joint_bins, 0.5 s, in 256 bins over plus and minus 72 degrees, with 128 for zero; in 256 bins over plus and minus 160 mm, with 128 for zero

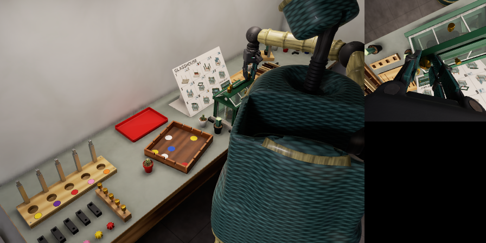R joints 93 -1 83 72 -85 -85 -135, 769 263 250, 0 -1 -100, -47 88 -1, 30. Torso joints 807. Base. Camera -807 84 1134, 74 27 -62, 34 -94 0

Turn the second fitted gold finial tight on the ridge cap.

128 128 128 128 128 128 125 0 128 128 128 128
